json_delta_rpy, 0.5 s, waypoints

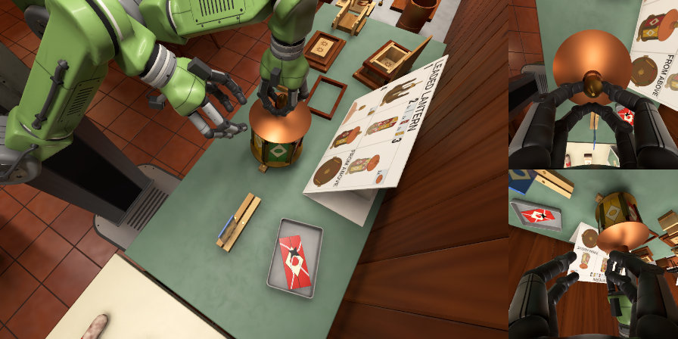R 513 199 312, 55 32 -77, -50 87 0, 47, tips 18 -32 147, 18 32 146, -18 31 147, -18 -31 147. L 562 316 248, 1 -1 -100, 100 -1 1, 19, tips 19 17 146, 18 -18 146, -18 -6 145, -18 3 146. Base. Camera 692 -45 703, -21 37 -91, 88 47 -1

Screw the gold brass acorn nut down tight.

{"right": {"position": {"x": -0.4, "y": -0.3, "z": 0.6}, "thumb": {"thumb_x": 0.0, "thumb_y": 0.0, "thumb_z": 0.1}, "index": {"index_x": 0.0, "index_y": 0.2, "index_z": 0.0}, "middle": {"middle_x": 0.0, "middle_y": -0.1, "middle_z": 0.1}, "ring": {"ring_x": 0.0, "ring_y": 0.1, "ring_z": 0.1}}, "left": {"position": {"x": -5.2, "y": 0.1, "z": 1.9}, "rotation": {"roll": 0.4, "pitch": 0.4, "yaw": -13.8}, "grip": 0.03, "thumb": {"thumb_x": -1.0, "thumb_y": -30.6, "thumb_z": -16.8}, "index": {"index_x": 0.0, "index_y": 41.5, "index_z": -26.7}, "middle": {"middle_x": 0.0, "middle_y": 39.8, "middle_z": -31.7}, "ring": {"ring_x": 0.0, "ring_y": -40.7, "ring_z": -33.9}}, "base": {"forward": 0.0, "left": 0.1, "turn_left": 0.0}}
